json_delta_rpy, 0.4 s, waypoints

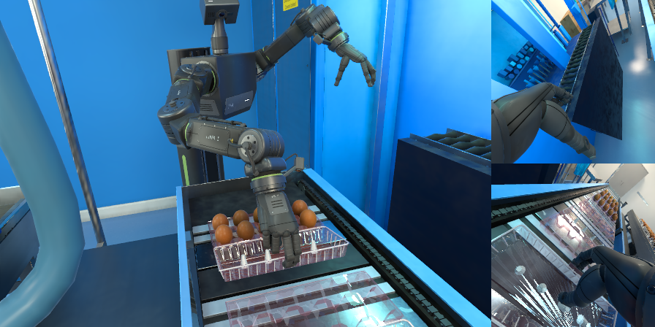R 593 -584 53, -8 7 -99, 73 -68 -11, 42, tips 13 12 105, 20 68 106, 5 66 106, -9 34 56, -18 33 50. L 568 -41 289, 0 0 -100, -100 0 0, 81, tips 13 10 103, 18 -89 104, 3 -90 105, -11 -90 102, -24 -88 86. Camera 809 -1018 420, -52 78 -36, 84 53 -7

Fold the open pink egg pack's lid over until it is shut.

{"right": {"position": {"x": -25.8, "y": 22.1, "z": 60.2}, "rotation": {"roll": -2.3, "pitch": -3.1, "yaw": 4.8}, "grip": 0.51, "thumb": {"thumb_x": 0.0, "thumb_y": -0.4, "thumb_z": 0.0}, "index": {"index_x": -0.1, "index_y": -1.1, "index_z": 0.2}, "middle": {"middle_x": 0.0, "middle_y": -0.4, "middle_z": 0.1}, "ring": {"ring_x": -0.1, "ring_y": 0.0, "ring_z": 0.1}, "little": {"little_x": 0.3, "little_y": 0.1, "little_z": -0.8}}, "left": {"position": {"x": -0.7, "y": 0.5, "z": 0.3}}}
